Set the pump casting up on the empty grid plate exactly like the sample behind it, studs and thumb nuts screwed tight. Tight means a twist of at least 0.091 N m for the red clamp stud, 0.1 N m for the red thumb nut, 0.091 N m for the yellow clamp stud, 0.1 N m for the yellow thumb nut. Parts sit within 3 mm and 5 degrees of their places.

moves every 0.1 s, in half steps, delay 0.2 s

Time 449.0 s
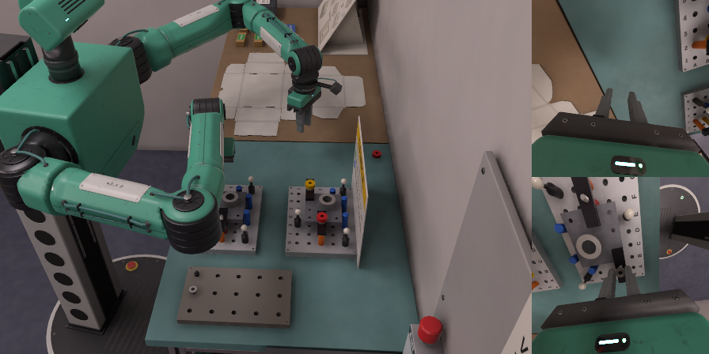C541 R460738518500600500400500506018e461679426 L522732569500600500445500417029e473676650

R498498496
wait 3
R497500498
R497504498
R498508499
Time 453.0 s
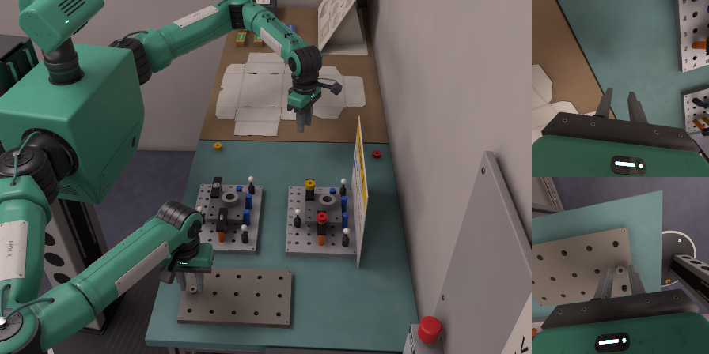C541 R452750440499600500400499506029e395685367 L522732569500600500445500417029e473676650

hold
R499498502
R500498504
hold
hold
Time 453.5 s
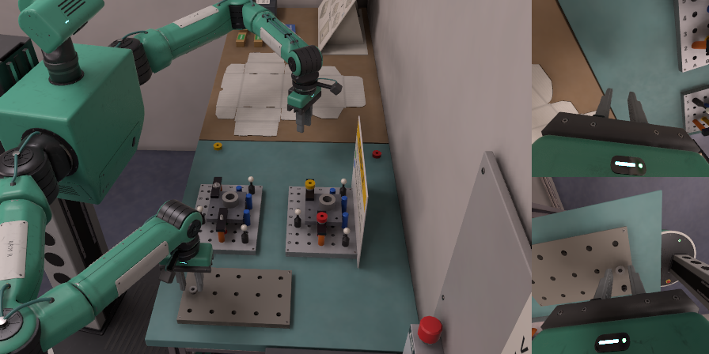C541 R452750441500600500400500506029e395685367 L522732569500600500445501417029e473676650

hold
R497508501
R497518501
R498514499
R498506499e505496503
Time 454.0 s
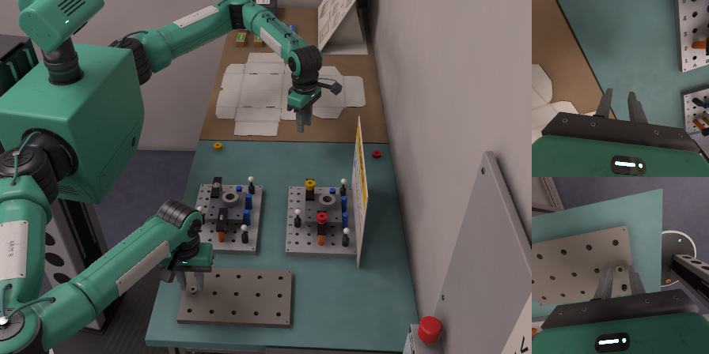C541 R452751441500600500400500506029e396686367 L522732569500600500445501417029e473676650

hold
hold
hold
R499496502500500500471
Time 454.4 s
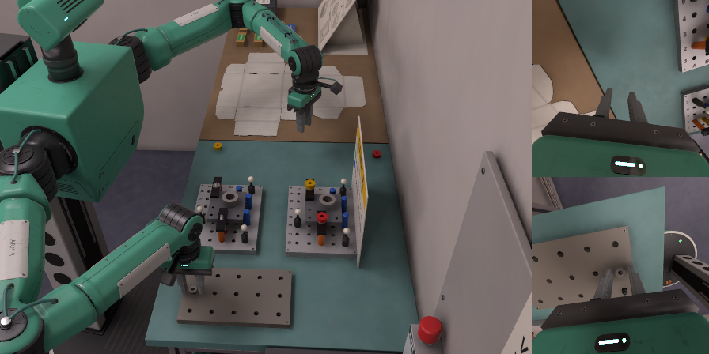C541 R452753441499600500400499506029e396686367 L522732569500600500445501417029e473675650

hold
hold
hold
hold
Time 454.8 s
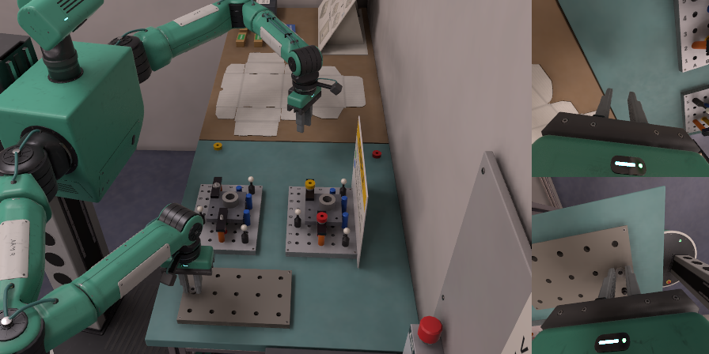C541 R452753441499600500400499506018e396686367 L522732569500600500445501417029e473675650

hold
R499486502
R502470508
R508462533
R515462560
R525464586e600482540 Le502498497
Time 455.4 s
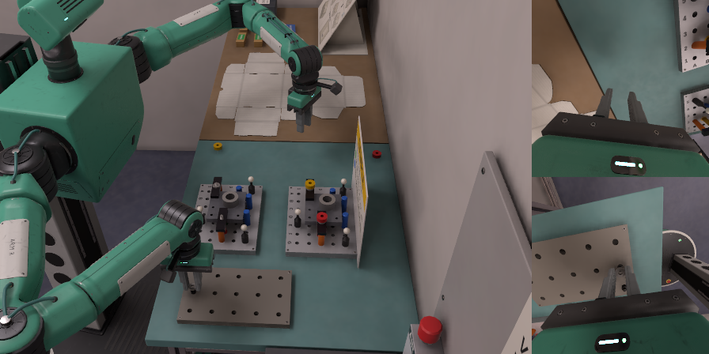C541 R452749442499600500400499506018e400684368 L522732569500600500445501417029e473675650

R533466604
R534466614
R532468613
R528476604e599484579
